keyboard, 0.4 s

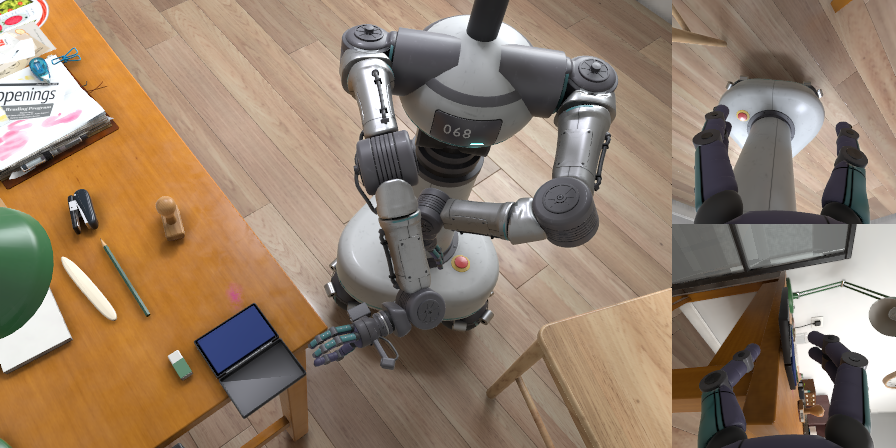R 2 852 289, -89 5 -45, -8 -100 4, 40, tips 0 -26 96, 8 25 97, -8 26 97. L 189 1034 548, 0 100 0, -98 0 17, 83, tips 0 50 96, 8 -49 97, -8 -49 97. Camera 1577, 3 86 52, 100 -3 0

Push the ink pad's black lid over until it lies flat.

R> a24 f2 s14 x15 thumb 0 7 0 index 0 -8 0 middle 0 -7 0
